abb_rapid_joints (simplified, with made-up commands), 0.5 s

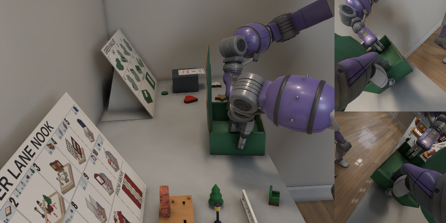R joints 78 42 -64 91 79 -69 -50, 498 -139 810, 6 -20 -98, 3 98 -20, 4, tips 17 40 124, 23 61 124, 6 59 123, -11 44 54. L joints 73 29 -48 77 84 -75 -72, 529 82 817, 10 -4 -99, 16 99 -3, 7, tips 15 -38 123, 23 -60 124, 6 -60 122, -10 -44 55. Torso joints 422. Base. Camera 707 864 1273, 2 -92 -40, -100 1 -7
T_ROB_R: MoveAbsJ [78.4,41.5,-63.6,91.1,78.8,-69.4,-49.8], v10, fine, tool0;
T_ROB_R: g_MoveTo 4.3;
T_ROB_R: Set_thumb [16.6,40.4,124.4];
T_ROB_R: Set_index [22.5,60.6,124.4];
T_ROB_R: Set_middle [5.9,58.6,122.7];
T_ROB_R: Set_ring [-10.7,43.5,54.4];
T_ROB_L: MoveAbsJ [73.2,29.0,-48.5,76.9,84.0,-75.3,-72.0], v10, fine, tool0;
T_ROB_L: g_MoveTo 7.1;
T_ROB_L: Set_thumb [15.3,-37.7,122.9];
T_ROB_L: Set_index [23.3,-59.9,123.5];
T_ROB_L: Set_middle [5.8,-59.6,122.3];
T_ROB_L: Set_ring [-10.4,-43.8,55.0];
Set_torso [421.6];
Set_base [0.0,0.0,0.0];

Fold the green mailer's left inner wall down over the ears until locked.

T_ROB_R: MoveAbsJ [78.1,40.9,-64.0,89.5,78.9,-69.1,-50.8], v20, fine, tool0;
T_ROB_R: g_MoveTo 0.0;
T_ROB_R: Set_thumb [17.7,62.8,115.0];
T_ROB_R: Set_index [22.4,53.4,121.7];
T_ROB_R: Set_middle [5.8,54.4,120.7];
T_ROB_R: Set_ring [-10.5,42.9,56.4];
T_ROB_L: MoveAbsJ [77.6,23.8,-51.8,66.2,83.0,-80.8,-70.9], v100, fine, tool0;
T_ROB_L: g_MoveTo 0.0;
T_ROB_L: Set_thumb [16.2,-45.2,120.0];
T_ROB_L: Set_index [23.3,-60.8,124.4];
T_ROB_L: Set_middle [5.8,-61.2,123.5];
T_ROB_L: Set_ring [-10.4,-43.2,56.2];
Set_torso [420.7];
